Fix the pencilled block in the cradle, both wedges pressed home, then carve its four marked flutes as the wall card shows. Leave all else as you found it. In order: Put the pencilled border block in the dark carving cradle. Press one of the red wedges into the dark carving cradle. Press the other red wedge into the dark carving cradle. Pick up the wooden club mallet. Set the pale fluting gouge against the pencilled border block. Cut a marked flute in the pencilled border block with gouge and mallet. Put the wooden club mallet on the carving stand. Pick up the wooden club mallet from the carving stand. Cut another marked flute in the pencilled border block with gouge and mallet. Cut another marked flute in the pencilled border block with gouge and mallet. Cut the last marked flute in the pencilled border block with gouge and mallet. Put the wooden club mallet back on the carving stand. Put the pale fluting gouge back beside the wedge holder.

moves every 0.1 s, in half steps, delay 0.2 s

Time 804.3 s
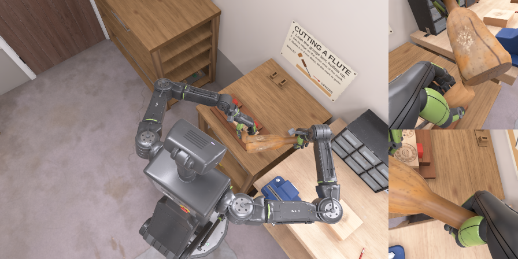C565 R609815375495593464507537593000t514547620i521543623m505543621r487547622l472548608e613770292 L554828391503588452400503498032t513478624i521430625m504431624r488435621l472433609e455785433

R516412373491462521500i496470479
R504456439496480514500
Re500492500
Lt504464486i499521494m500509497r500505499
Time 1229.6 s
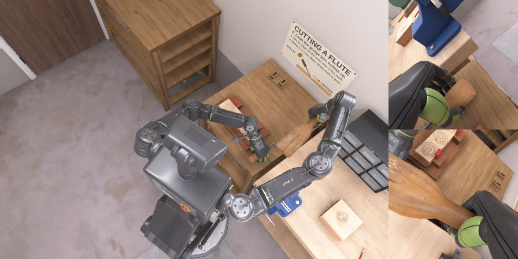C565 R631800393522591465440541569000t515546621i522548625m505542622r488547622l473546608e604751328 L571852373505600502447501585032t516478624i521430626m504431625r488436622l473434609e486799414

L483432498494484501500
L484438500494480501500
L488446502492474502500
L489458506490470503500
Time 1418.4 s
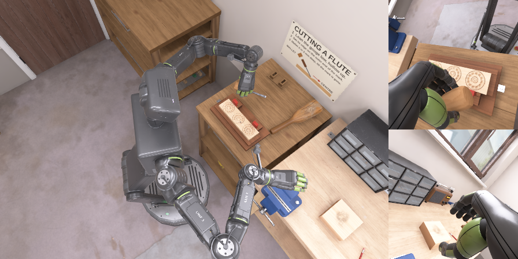C565 R592787322557582494582443491056t515511624i521582625m504582625r488583622l472585609e514747256 L551810449495595530519471594031t503480623i521435625m504432625r488431622l473435609e499777490

B498505425
B499504430
B499504434
B499504438
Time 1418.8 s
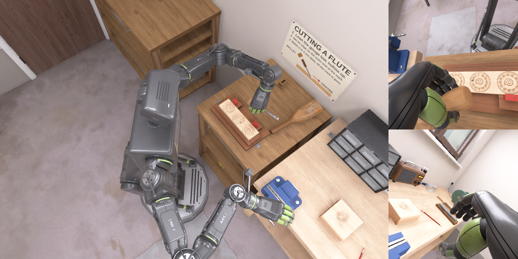C565 R575787292554582481577443472056t515511624i521582625m504582625r488583622l472585609e483747246 L566810425503595531540471587031t503480623i521435625m504432625r488431622l473435609e524777477

B499504444
B499503452
B499502458
B499502465
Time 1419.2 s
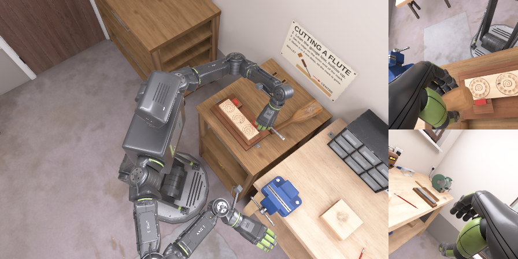C565 R557787272549582471571443458056t515511624i521582625m504582625r488583622l472585609e459747244 L573810404508595530556471578031t503480623i521435625m504432625r488431622l473435609e542777463

B500502471
B500501479
B500500487
hold
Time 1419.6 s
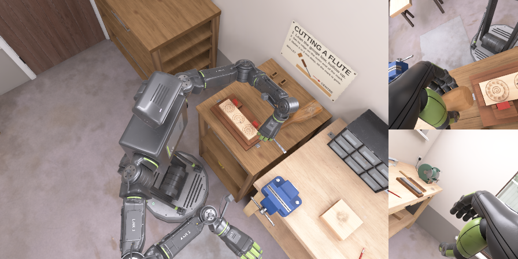C565 R545787261546582466566443451056t515511624i521582625m504582625r488583622l472585609e444747245 L575810391512595529564471571031t503480623i521435625m504432625r488431622l473435609e551777453

hold
hold
hold
hold
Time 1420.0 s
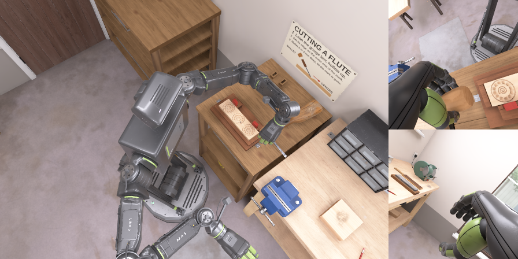C565 R542787259545582465565443449056t515511624i521582625m504582625r488583622l472585609e441747245 L575810388512595528566471570031t503480623i521435625m504432625r488431622l473435609e553777451

L499496514
L501496531
L506502558499500498500
L511508583498502496500
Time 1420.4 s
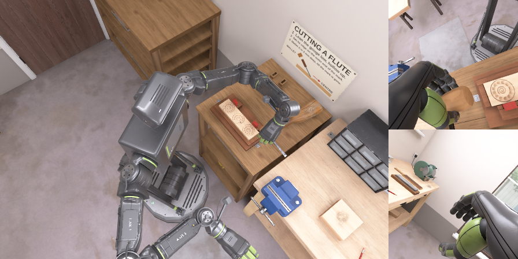C565 R542787259545582465565443449056t515511624i521582625m504582625r488583622l472585609e441747245 L575810389512595528566471570031t503480623i521435625m504432625r488431622l473435609e552777452

L514512602496502497500
L515512612496502497500
L515514617498500496500
L514518615498500496500
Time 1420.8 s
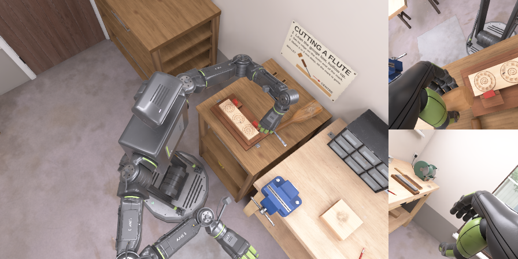C565 R542787259545582465565443449056t515511624i521582625m504582625r488583622l472585609e441747245 L578811405514595527566471570031t503480623i521435625m504432625r488431622l473435609e547777464

L513524609
L512530607498502496500
L513536604
L512540603498502496500
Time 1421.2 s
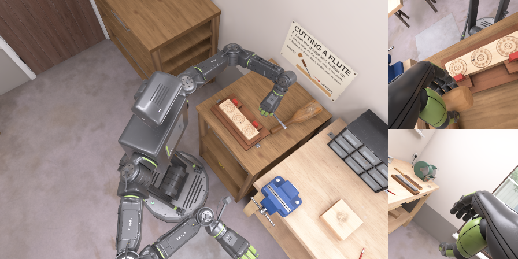C565 R542787260545582465565443449056t515511624i521582625m504582625r488583622l472585609e441747245 L582816429516596525565471570031t503480623i521435625m504432625r488431622l473435609e536775478

L513544604
L512546607498502496500
L512544603
L510542599498500496500e490494507
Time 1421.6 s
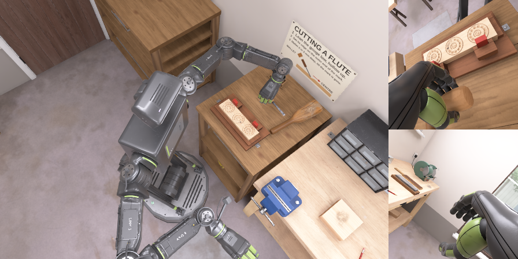C565 R542787260545582465565443449056t515511624i521582625m504582625r488583622l472585609e441747245 L585825452518596523566471570031t503480623i521435625m504432625r488431622l473435609e528773485

L509542584
L508542573501502497500
L505542556499502498500
L504540546
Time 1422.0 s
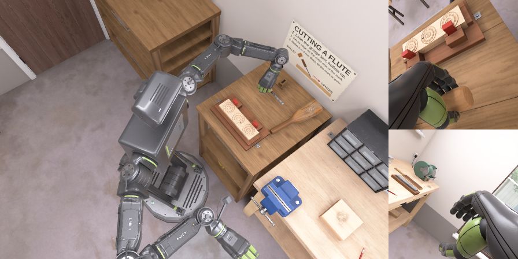C565 R542787260545582465565443449056t515511624i521582625m504582625r488583622l472585609e441747245 L588835473519596521565472570031t503480623i521435625m504432625r488431622l473435609e526772487

L502538538
L502534533501502497500
L501522522
L499510514
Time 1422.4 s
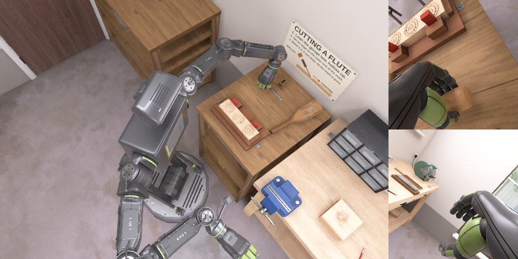C565 R542787260545582465565443449056t515511624i521582625m504582625r488583622l472585609e441747245 L590845484520596520566472570031t503480623i521435625m504432625r488431622l473435609e528776485

L498504505
hold
hold
hold
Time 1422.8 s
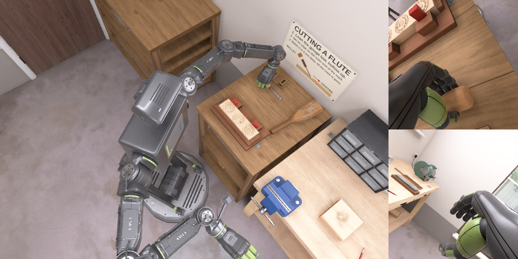C565 R542787260545582465565443449056t515511624i521582625m504582625r488583622l472585609e441747245 L591849488521596520566471569031t503480623i521435625m504432625r488431622l473435609e529778484

hold
hold
L495494496
L497494495
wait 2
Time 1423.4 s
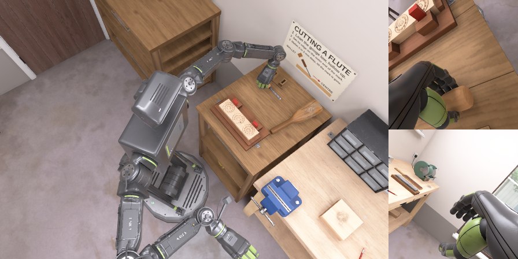C565 R542787260545582465565443449056t515511624i521582625m504582625r488583622l472585609e441747245 L591849487521596520566471569031t503480623i521435625m504432625r488431622l473435609e529778484

hold
L497504499
L497512499
L497518499
L497518499
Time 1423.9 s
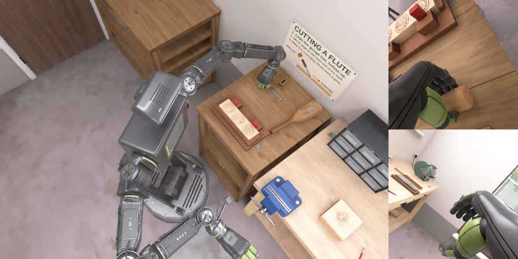C565 R542787260545582465565443449056t515511624i521582625m504582625r488583622l472585609e441747245 L591849487521596520566471569031t503480623i521435625m504432625r488431622l473435609e529778484

L497514499
L497508499
hold
Lt506471492i500513496m500510496r500505499
